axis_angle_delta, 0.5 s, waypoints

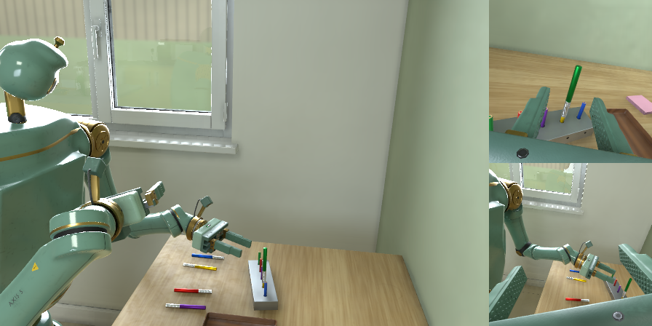R 442 -109 375, -24 96 -13, 90 27 33, 110. L 555 228 122, 98 -13 -14, -13 -99 2, 49. Camera 872 -768 695, -29 91 -31, 95 31 3

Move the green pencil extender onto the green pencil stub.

right position: 0.0 0.0 0.0
left position: 4.8 -1.2 -1.4; rotation: 0.04 -1.00 0.00 3.9; gripper: 3.1
